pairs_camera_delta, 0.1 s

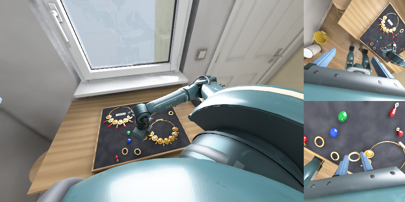R -43 197 565, 0 71 70, 46 -62 63, 36. L -344 22 160, 0 72 69, 77 -44 46, 110. Base. Head -39 44. Camera 1403, 0 -72 -69

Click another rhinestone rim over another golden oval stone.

R: position x=+56 y=+7 z=+1 rotation rx=-0.3 ry=-5.6 rz=-6.0 grip=-6 | L: position x=+0 y=+0 z=+0 rotation rx=+0.0 ry=-0.1 rz=+0.0 | base forward=+0 left=+0 turn_left=+0.0 | head pan=+0.1 tilt=+0.0
